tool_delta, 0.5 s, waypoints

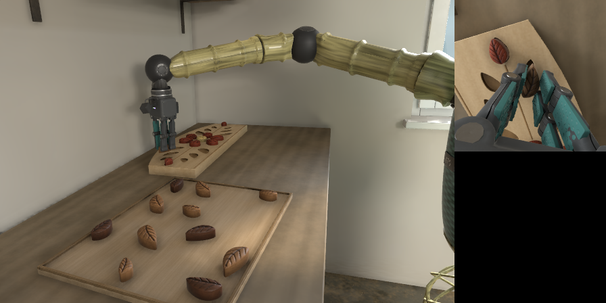R -204 287 1058, 0 100 0, -65 0 76, 20. Base. Camera 362, -1 29 96, 100 2 0

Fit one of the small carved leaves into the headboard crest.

R499498520500500500490 B500500500
